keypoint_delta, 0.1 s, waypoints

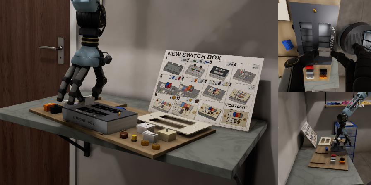R -172 257 1165, -3 100 -2, -66 -3 -75, 39, tips 0 -33 176, 30 96 176, 0 29 178, -30 95 176. Camera 374, 1 20 98, 100 -4 0

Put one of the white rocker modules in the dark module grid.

R509510495491501487509501508t500512497i500500500m500482495r500500500
